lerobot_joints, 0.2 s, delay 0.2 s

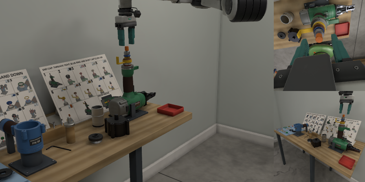R joints 31 94 -85 94 94 -94 50, 906 89 359, 0 0 -100, 23 -97 0, 55. Torso joints 488. Camera -342 912 555, 79 -55 -28, -58 -81 -3
{"j1.pos": 30.7, "j2.pos": 93.7, "j3.pos": -85.3, "j4.pos": 93.6, "j5.pos": 94.2, "j6.pos": -94.5, "j7.pos": 49.8, "grip.pos": 59, "t1.pos": 487.7}

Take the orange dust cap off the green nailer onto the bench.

{"j1.pos": 30.8, "j2.pos": 92.2, "j3.pos": -87.2, "j4.pos": 93.9, "j5.pos": 92.6, "j6.pos": -92.8, "j7.pos": 49.8, "grip.pos": 35, "t1.pos": 487.8}
